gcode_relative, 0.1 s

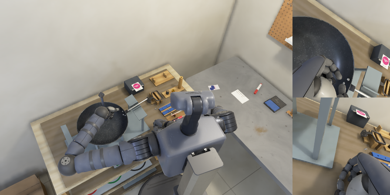R 367 15 22, 2 25 -97, 100 -1 1, 0, tips 18 35 106, 19 54 108, 7 44 67, -10 41 60, -22 41 55. L 454 248 257, 23 -81 -54, -53 -57 63, 4, tips 18 -33 106, 18 -61 107, 7 -43 74, -10 -40 66, -21 -39 60. Base. Camera -417 386 1478, 58 -22 -78, -33 -94 2

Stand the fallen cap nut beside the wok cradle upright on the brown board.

T1 G91 G1 X0.2 Y-0.2 Z5.6 A-0.9 B-1.8 C2.5 S0.1
T2 G91 G1 X0.0 Y0.0 Z0.0 A0.0 B0.0 C0.0 S3.8
